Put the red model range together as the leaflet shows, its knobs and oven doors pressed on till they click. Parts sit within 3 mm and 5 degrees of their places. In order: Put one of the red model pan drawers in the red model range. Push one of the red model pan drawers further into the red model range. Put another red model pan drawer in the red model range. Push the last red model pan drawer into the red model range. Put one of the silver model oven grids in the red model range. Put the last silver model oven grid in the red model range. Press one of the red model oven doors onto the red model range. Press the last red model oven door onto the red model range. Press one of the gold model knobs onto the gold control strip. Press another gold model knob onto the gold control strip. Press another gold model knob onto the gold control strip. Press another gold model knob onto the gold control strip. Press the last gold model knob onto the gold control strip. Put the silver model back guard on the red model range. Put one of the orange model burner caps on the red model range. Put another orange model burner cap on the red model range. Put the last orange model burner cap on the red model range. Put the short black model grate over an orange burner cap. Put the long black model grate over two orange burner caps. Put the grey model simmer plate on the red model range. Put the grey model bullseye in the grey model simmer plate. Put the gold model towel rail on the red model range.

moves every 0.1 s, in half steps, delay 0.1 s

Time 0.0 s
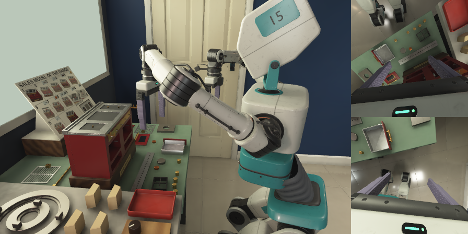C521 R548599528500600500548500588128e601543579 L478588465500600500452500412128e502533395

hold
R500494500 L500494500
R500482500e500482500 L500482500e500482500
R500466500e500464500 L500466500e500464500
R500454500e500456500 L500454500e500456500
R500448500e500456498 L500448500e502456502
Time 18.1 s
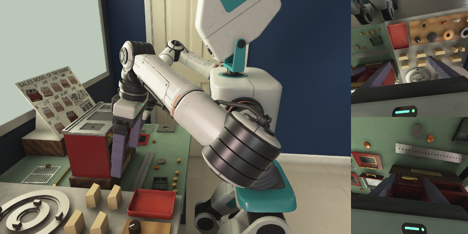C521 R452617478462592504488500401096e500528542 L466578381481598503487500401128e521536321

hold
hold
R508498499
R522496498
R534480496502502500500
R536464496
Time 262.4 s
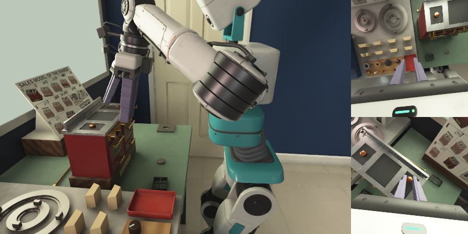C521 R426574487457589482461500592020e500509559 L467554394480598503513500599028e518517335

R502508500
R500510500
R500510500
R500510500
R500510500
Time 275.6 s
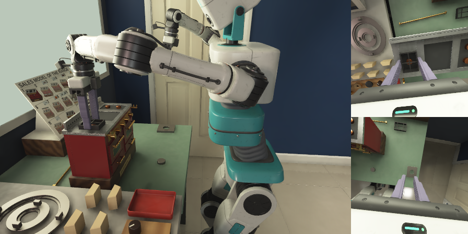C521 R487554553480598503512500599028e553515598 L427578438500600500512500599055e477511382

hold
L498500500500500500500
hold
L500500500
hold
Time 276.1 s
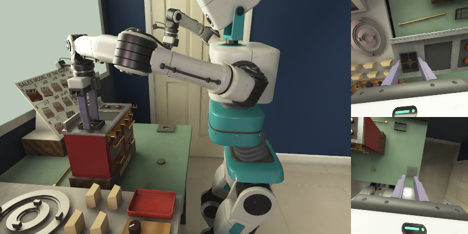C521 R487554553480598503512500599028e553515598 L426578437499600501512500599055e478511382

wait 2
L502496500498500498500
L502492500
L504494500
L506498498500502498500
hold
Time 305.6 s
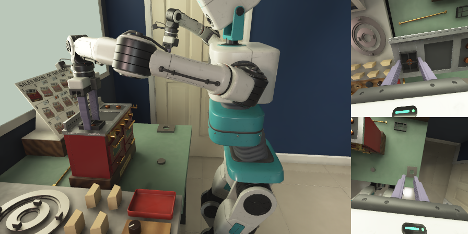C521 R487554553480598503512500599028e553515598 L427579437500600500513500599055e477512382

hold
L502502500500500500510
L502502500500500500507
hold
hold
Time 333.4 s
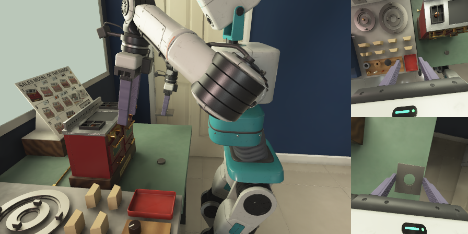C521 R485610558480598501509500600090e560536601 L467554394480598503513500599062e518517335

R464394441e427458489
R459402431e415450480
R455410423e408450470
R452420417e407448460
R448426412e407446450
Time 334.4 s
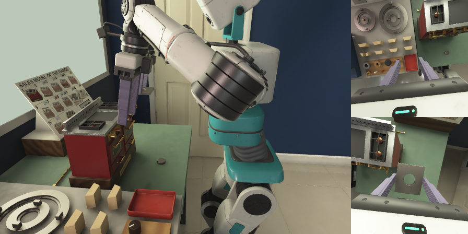C521 R459568513480598502511500599090e514511578 L467554394480598502513500599062e518517335

R441466398e439474402
R439472396e445480396
R439478396e451488390
R439484396e460496387
R437494395500502504500e466504379
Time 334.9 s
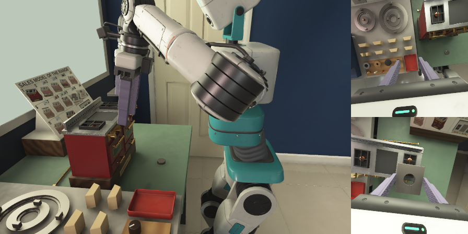C521 R443561485481598503511499599090e497505549 L467554394480598502513500599062e518517335

R439510398e474514378
R444526408e482524384
R462544443e487530429
R483554479e489528479
R494542502e492520505
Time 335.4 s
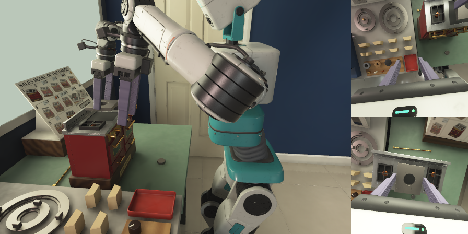C521 R430569462480598503512499599090e490510518 L466555394480598503513500599062e518517335

R498524504e495512508
R500510502e498504504
hold
hold
hold
hold
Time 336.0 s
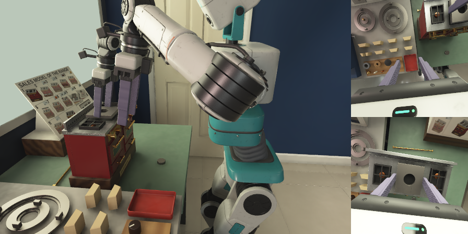C521 R429575462479598503512500599090e489514519 L467554394480598503513500599062e518517335

hold
R500496502
R500498502
R502502502
R502504502
R502504500
R500506500
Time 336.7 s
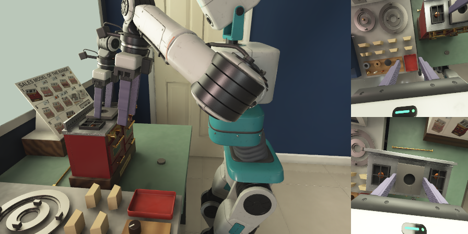C521 R429576462479598503512500599090e489514520 L467554394481598503513500599062e518517335

R500506500
R502504500
R502504500
R502504500
R500496500500500500500
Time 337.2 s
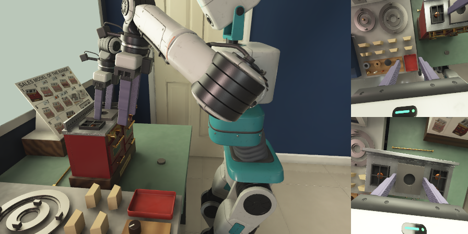C521 R429578462478598502512500599090e488515521 L467554394480598503513500599062e518517335

R502494500500500498500
hold
hold
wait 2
R500498500500500500510
R500498500500500500507
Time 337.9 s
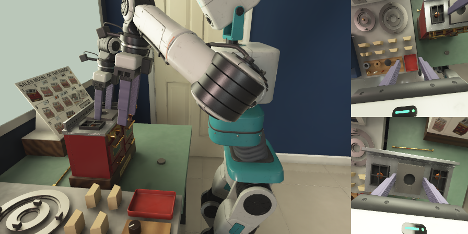C521 R429578462479598503512500599090e488515521 L467554394481598503513500599062e518517335

hold
hold
hold
R502496500
R504484498
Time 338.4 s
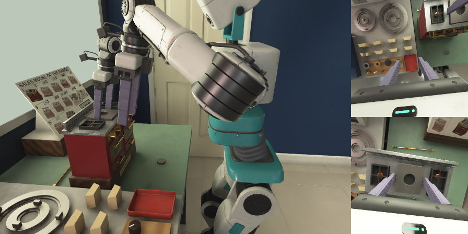C521 R429577462479598503512500599097e488515521 L467554394480598503513500599062e518517335

R508468499
R510458499
R508458499
R506466498
R504482500
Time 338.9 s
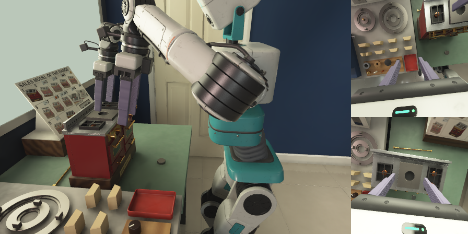C521 R431568462479598502512500599097e490511520 L467554394480598503513500599062e518517335

hold
hold
R514494503500500498460
R532490506500500498460
R563494512500502498460e509478547
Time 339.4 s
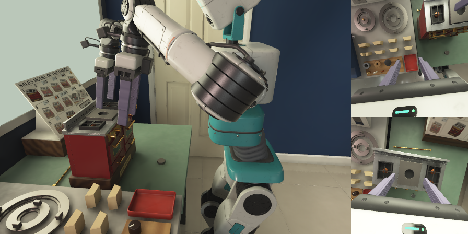C521 R434566462480598503512500599097e490510521 L467554394480598503513500599062e518517335

R591504518
R605518523500500498500
R609534521500500496472
R603552521e509504549
R597566519500500494500e505510540
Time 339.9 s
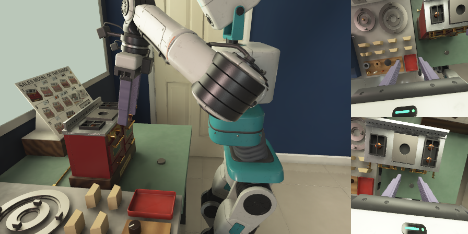C521 R459571468480598502513500599055e493506537 L467554394481598503513500599062e518517335

R587578518
R577588515
R563598514
R551604512
R539610509
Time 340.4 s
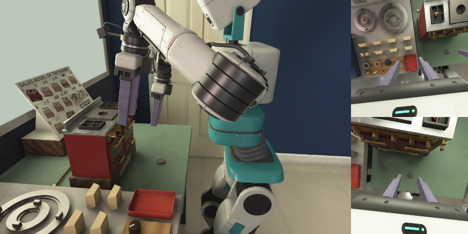C521 R480594472481598503513500599054e492513544 L467554394480598503513500599062e518517335

R530612506500500498500e485554491
R518608505e487554489
R510600503498500498500e489554487
R504576502e494544494
R502546502
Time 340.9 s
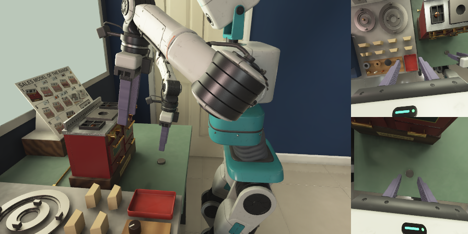C521 R486623474483599502513500599054e488528541 L467554394480598503513500599062e518517334

R500520500
hold
hold
hold
R498508500
R494520502
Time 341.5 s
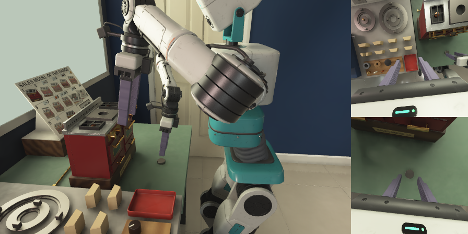C521 R486628474483599502513500599054e488532541 L467554394480598503513500599062e518518335

R492532501
R492540501
R492540501
R492536501
R494524500
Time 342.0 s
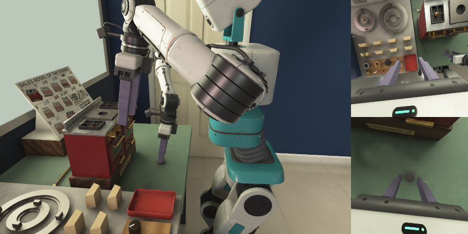C521 R484636474483599502513500599054e487538540 L467554394480598503513500599062e518518335

R498514500
hold
hold
hold
R500500502502500502460
R500500502502500500460
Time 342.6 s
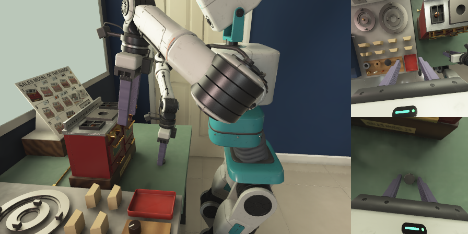C521 R483640474483599502513500599054e487540540 L467554394480598503513500599062e518518335

R500500500500500500460
hold
R500500500500500500460
R500500500500500500490
R500500500500500500490
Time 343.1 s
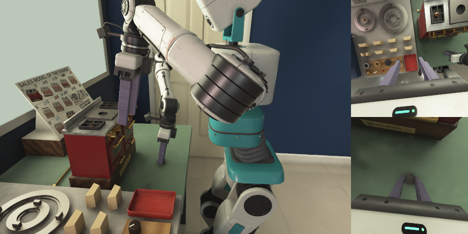C521 R483640474483598503513500599035e487540539 L467554394480598503513500599062e518518335

R500500500500500500490
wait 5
R500490500
R500480500e498478500
R500464500e500472504
R504446498500498500500e503466510
R513420493500492500500e504448506 Le500500500
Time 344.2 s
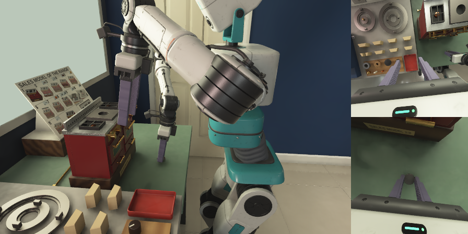C521 R483636474483598503513500599035e487537540 L467554394480598503513500599062e518518335

R523398486500484498500e508436507
R514386477500482498500e508434501
R502386476502480498500e510440499
R484384475502480498500e512442499
R474388474500482500500e514448497
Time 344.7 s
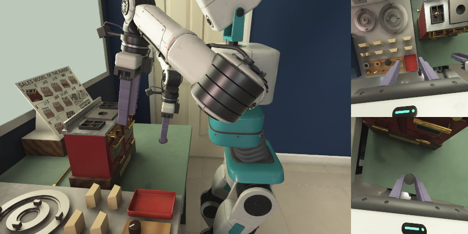C521 R486608470483599500499500600035e489520541 L467554394480598503513500599062e518517335

R464390475500482500500e514452497
R451394477500480500500e513460493
R437402478500480500500
R425412479500482502500
R413424484500482502500
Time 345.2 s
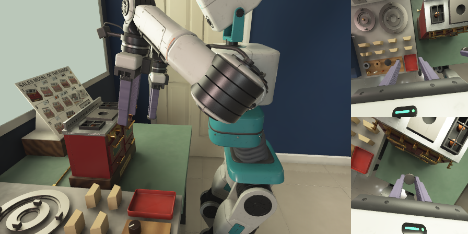C521 R474578463484599497481500598035e493509540 L467554394480598503513500599062e518518335

R401438489500482502500
R390458492500484502500
R384478498500488502500e491508455
R381496504500490504500e491514453
R387512508500492504500e489524449
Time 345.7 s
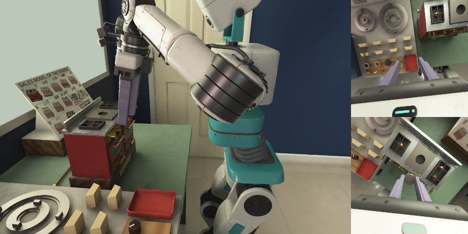C521 R447563460486599494466500594035e491509530 L467554394480598502513500599062e518518335

R421534509500494504500e490528467
R462546505
R486538503
R498524502
R500514500
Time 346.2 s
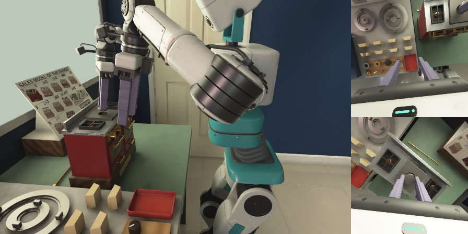C521 R430571462484599493461500592035e489515523 L467554394480598503513500599062e518518335

hold
hold
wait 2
R500502500
R500504500
R500506502
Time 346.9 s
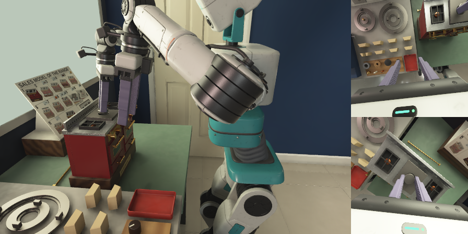C521 R430573462484598493461500592035e489516523 L467554394480598503513500599062e518518335

R500508502
R500510500
R500508500
R500508500
R500508500
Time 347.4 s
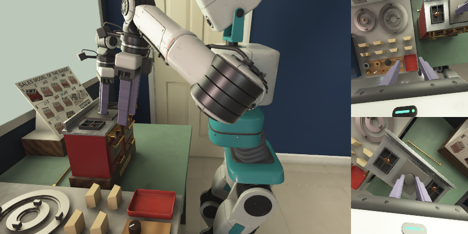C521 R429575462484598494461500592035e488517524 L467554394480598503513500599062e518518335

R500506500
hold
hold
R500502500500500500510
hold
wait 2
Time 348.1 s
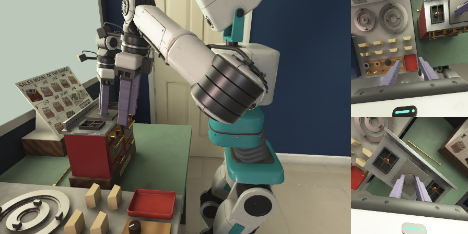C521 R429576462484598494461500592039e488518524 L467554394480598503513500599062e518518335

hold
hold
R500498502
R502492502
R504476500
R506460500
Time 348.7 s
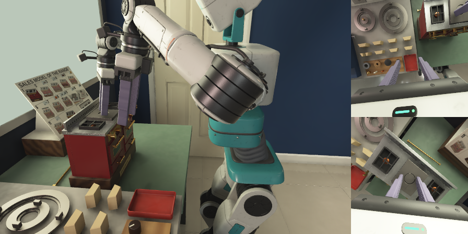C521 R430576462484598494461500592045e488517524 L467554394480598503513500599062e518518335

R508454503
R506460502
R504474502
R502490500
hold
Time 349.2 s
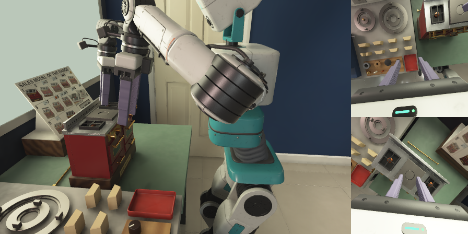C521 R431566463484598494461500592045e489513524 L467554394480598503513500599062e518518335

hold
R498508500
R496516500
R494526500e498506502
R492534499
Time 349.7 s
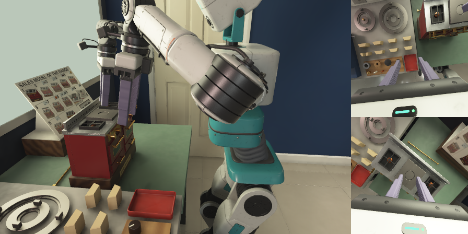C521 R431567463484598494461500592045e489514524 L467554394480598503513500599062e518518335

R492534499
R494528498
R498518500
R500510500
hold
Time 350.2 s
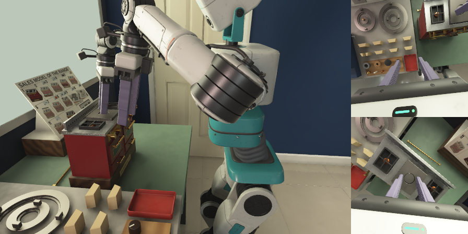C521 R429575462484598494461500592045e488517524 L467554394480598503513500599062e518518335

hold
hold
R500502500
R500504500
R500506500
R500506500
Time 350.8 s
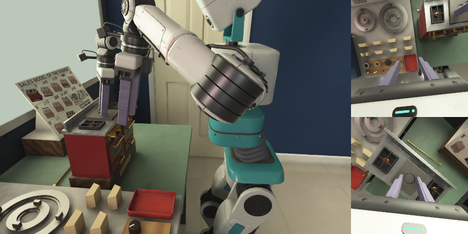C521 R429576462484598494461500592045e488518524 L467554394480598503513500599062e518518335

R500506500
R500508500
hold
R502508500
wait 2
R504508500
hold
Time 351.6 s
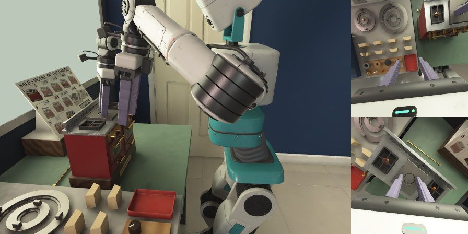C521 R429576462483598494461499592045e488518524 L467554394480598503513500599062e518518335

R506508500
hold
R504506498
hold
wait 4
R502496500500500500500
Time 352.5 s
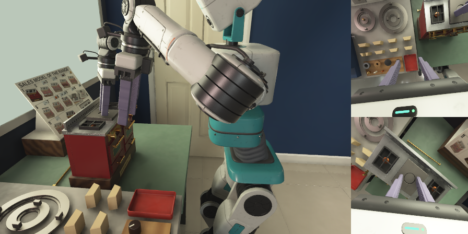C521 R430576462483598494461499592045e488518525 L467554394480598503513500599062e518518335

R504488500
R506470500
R508454503
R508456503
R506470502
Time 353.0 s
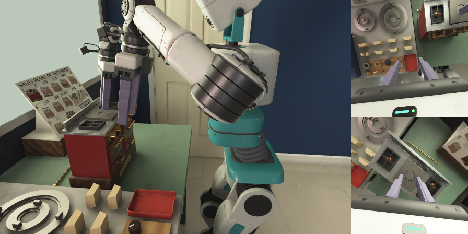C521 R431569463483598494461499592045e489515525 L467554394480598503513500599062e518518335

R502484502500502498500
R500494500
R500500498500500500500
hold
R500500500500500500540
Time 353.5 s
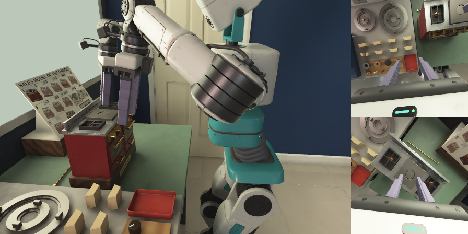C521 R432566463483598494462499592045e489513524 L467554394480598503513500599062e518518335

R500502500500504500540
R500504500500510500540
R498508500500520500540
R498510498500528500537
R498510498500532500500
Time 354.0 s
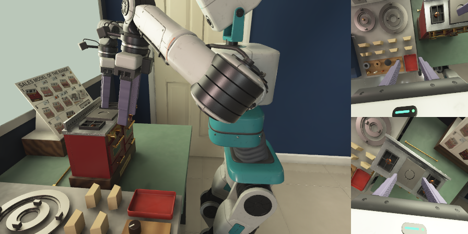C521 R432567463483598496473499596085e489513524 L467554394480598503513500599062e518518335

R498512498498534500500e501496490
R500512498498536500500
R500510498500534500500
R498516500500528500500
R496520500500522500500
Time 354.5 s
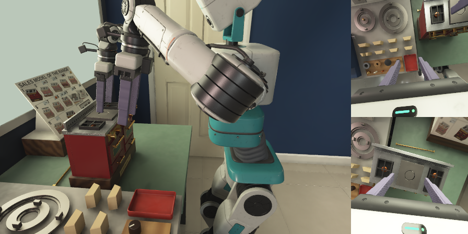C521 R431570462482598501505500600103e489513521 L467554394480598503513500599062e518518335

R496520500500512500500
R496520500
R496520500
R496518502
R498514502
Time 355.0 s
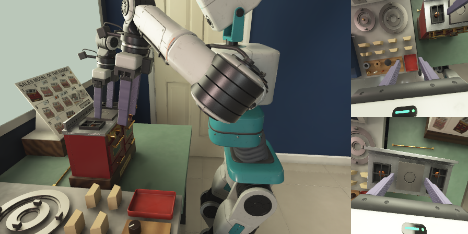C521 R430576462483598502512500599103e489516519 L467554394480598503513500599062e518518335

R498510500
R498506500
R500504500
R500502500
hold
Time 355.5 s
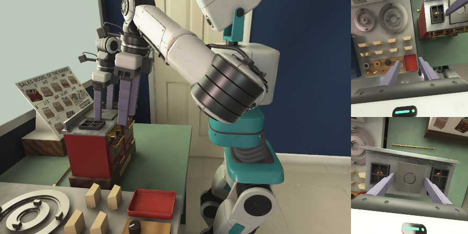C521 R430578462483598502512500599103e488517520 L467554394480598503513500599062e518518335

hold
hold
R500500498500502500482
R502500498
hold
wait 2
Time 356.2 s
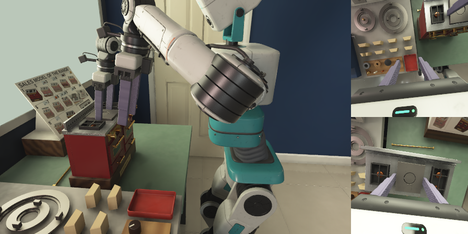C521 R430578462483598503513500599090e488517519 L467554394480598503513500599062e518518335

hold
R500500500498500500493
R500500500498500500504
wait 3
R500500500498498500500
hold
R502500500
R502502498
R504502498
hold
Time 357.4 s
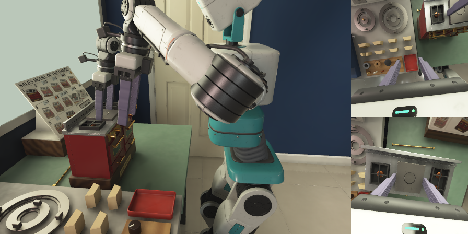C521 R430578462483598502512500599090e488517520 L467554394480598503513500599062e518518335

R504502498
hold
R504498498
R506500498
hold
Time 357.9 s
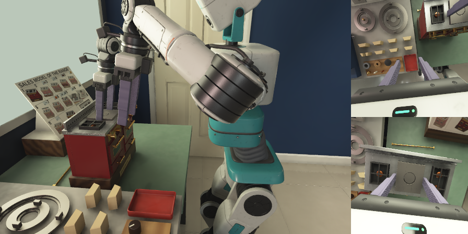C521 R431579462483598502513500599090e488517520 L467554394481598503513500599062e518518335

R508500497
hold
R502498500500500500500
hold
hold
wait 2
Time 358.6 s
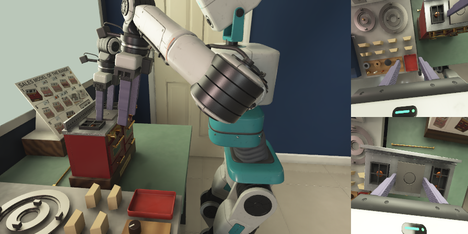C521 R431579462482598502513500599090e488517520 L467554394480598503513500599062e518518335

hold
R502498498498500498514
hold
hold
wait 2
R500494500
